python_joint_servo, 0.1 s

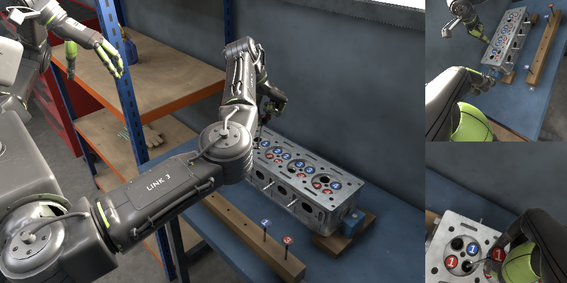R joints 98 9 -81 54 67 -90 55, 634 -62 202, -19 -1 -98, 96 -20 -18, 0, tips 15 35 124, 16 55 126, 6 44 65, -10 42 57, -22 41 52. L joints 104 57 -39 124 113 -104 38, 294 190 372, -1 -1 -100, -77 63 0, 96, tips 15 12 123, 21 -106 124, 4 -106 125, -13 -107 122, -28 -104 102. Torso joints 347. Base. Camera 75 -607 718, 46 66 -60, 79 -61 -6
right.servo_j([1.706, 0.152, -1.418, 0.948, 1.168, -1.567, 0.951])
right.gripper.move(0.000)
right.move_thumb(0.015, 0.035, 0.124)
right.move_index(0.016, 0.055, 0.126)
right.move_middle(0.006, 0.044, 0.065)
right.move_ring(-0.010, 0.042, 0.057)
right.move_little(-0.022, 0.041, 0.052)
left.servo_j([1.809, 0.992, -0.682, 2.164, 1.976, -1.818, 0.669])
left.gripper.move(0.096)
left.move_thumb(0.015, 0.012, 0.123)
left.move_index(0.021, -0.106, 0.124)
left.move_middle(0.004, -0.106, 0.125)
left.move_ring(-0.013, -0.107, 0.122)
left.move_little(-0.028, -0.104, 0.102)
torso.move(0.347)
base.move(0.000, 0.000, 0.000)

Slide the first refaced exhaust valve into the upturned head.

right.servo_j([1.699, 0.156, -1.419, 0.959, 1.164, -1.565, 0.958])
right.move_thumb(0.016, 0.043, 0.122)
right.move_index(0.017, 0.047, 0.123)
right.move_ring(-0.010, 0.043, 0.057)
right.move_little(-0.021, 0.040, 0.053)
